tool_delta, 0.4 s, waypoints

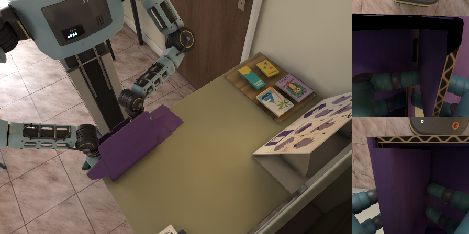R -313 937 408, 0 100 1, 73 0 68, 38, tips 19 -27 111, 19 27 112, -19 28 112, -19 -27 111. L -164 946 533, 11 99 -11, 73 -1 69, 0, tips 19 18 108, 19 4 100, -19 -7 108, -19 7 107. Base. Camera 938, -4 83 55, 100 5 0

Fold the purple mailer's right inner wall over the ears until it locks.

R499497502500500500494t500506498i500500499m500499500r500506498 L501500508501500500501t500498501i500504497m500508495r500493496 B500500500
